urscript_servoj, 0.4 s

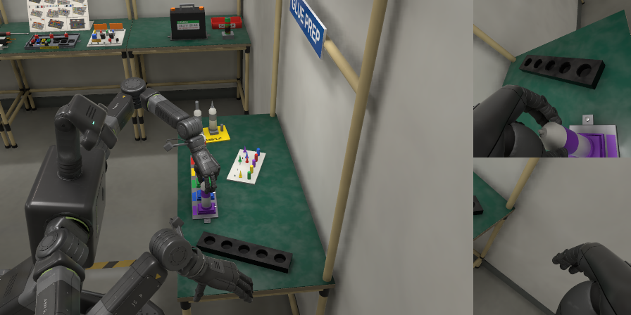R joints 128 81 -87 115 89 -83 29, 450 -368 1023, 0 0 -100, 100 9 0, 96, tips 15 -12 123, 21 106 124, 4 106 125, -13 107 122, -28 104 102. L joints 124 69 -115 122 102 -47 -12, 432 204 870, 1 1 -100, -51 86 0, 26, tips 15 -26 124, 24 -67 125, 7 -67 125, -10 -43 56, -22 -42 51. Torso joints 179. Base. Camera 418 -1005 1898, 8 80 -60, 99 -11 0
servoj([2.2299, 1.4115, -1.5264, 2.0016, 1.5478, -1.4520, 0.5128]) # right
rq_move(0) # right
set_thumb([0.015, -0.012, 0.123]) # right
set_index([0.021, 0.106, 0.124]) # right
set_middle([0.004, 0.106, 0.125]) # right
set_ring([-0.013, 0.107, 0.122]) # right
set_little([-0.028, 0.104, 0.102]) # right
servoj([2.1619, 1.2030, -2.0070, 2.1307, 1.7863, -0.8208, -0.2019]) # left
rq_move(187) # left
set_thumb([0.015, -0.026, 0.124]) # left
set_index([0.024, -0.067, 0.125]) # left
set_middle([0.007, -0.067, 0.125]) # left
set_ring([-0.010, -0.043, 0.056]) # left
set_little([-0.022, -0.042, 0.051]) # left
set_torso([0.179])
set_base([0.000, 0.000, 0.0000])

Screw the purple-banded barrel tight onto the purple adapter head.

servoj([2.2286, 1.4104, -1.5163, 2.0005, 1.5498, -1.4581, 0.5127]) # right
servoj([1.9183, 1.0477, -1.7502, 1.8185, 2.2387, -1.2250, -1.1723]) # left
rq_move(225) # left
set_thumb([0.015, -0.037, 0.121]) # left
set_index([0.023, -0.060, 0.123]) # left
set_middle([0.006, -0.060, 0.123]) # left
set_ring([-0.010, -0.043, 0.057]) # left
set_torso([0.177])
set_base([0.000, 0.000, -0.0001])
